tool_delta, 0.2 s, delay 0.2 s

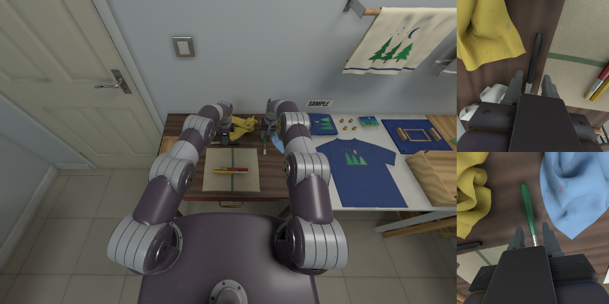R 209 786 605, 1 100 1, 100 0 -9, 37. L -18 787 585, 0 100 1, -1 1 -100, 39. Base. Head 0 57. Camera 1618, 0 84 54, 100 0 0

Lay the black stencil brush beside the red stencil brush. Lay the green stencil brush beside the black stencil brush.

R500499505500500500497 L500500505500500500497 B500500500
